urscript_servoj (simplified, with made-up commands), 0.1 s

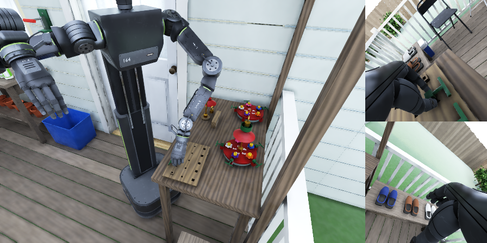R joints 142 98 -115 125 88 -81 19, 402 -381 505, 0 0 -100, 99 17 0, 81, tips 13 -10 103, 18 89 104, 3 90 105, -11 90 102, -24 88 86. L joints 61 15 -123 77 8 -19 73, 429 -30 33, 2 -3 -100, -54 84 -4, 3, tips 13 -27 105, 13 -50 105, 5 -36 62, -8 -33 55, -18 -33 50. Torso joints 933. Base. Camera 930 -370 774, -62 47 -62, 61 79 0
right: servoj([2.4866, 1.7139, -2.0098, 2.1848, 1.5370, -1.4140, 0.3357])
right: rq_move(0)
right: set_thumb([0.013, -0.010, 0.103])
right: set_index([0.018, 0.089, 0.104])
right: set_middle([0.003, 0.090, 0.105])
right: set_ring([-0.011, 0.090, 0.102])
right: set_little([-0.024, 0.088, 0.086])
left: servoj([1.0622, 0.2599, -2.1532, 1.3502, 0.1456, -0.3259, 1.2719])
left: rq_move(244)
left: set_thumb([0.013, -0.027, 0.105])
left: set_index([0.013, -0.050, 0.105])
left: set_middle([0.005, -0.036, 0.062])
left: set_ring([-0.008, -0.033, 0.055])
left: set_little([-0.018, -0.033, 0.050])
set_torso([0.933])
set_base([0.000, 0.000, 0.0000])

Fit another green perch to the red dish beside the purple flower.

right: servoj([2.4862, 1.7148, -2.0101, 2.1857, 1.5363, -1.4136, 0.3357])
left: servoj([1.1326, 0.2769, -2.1906, 1.4388, 0.1499, -0.3629, 1.3220])
left: rq_move(255)
left: set_thumb([0.014, -0.038, 0.101])
left: set_index([0.014, -0.043, 0.103])
left: set_middle([0.006, -0.036, 0.059])
left: set_ring([-0.008, -0.033, 0.052])
left: set_little([-0.017, -0.033, 0.048])
set_base([0.000, 0.000, 0.0001])
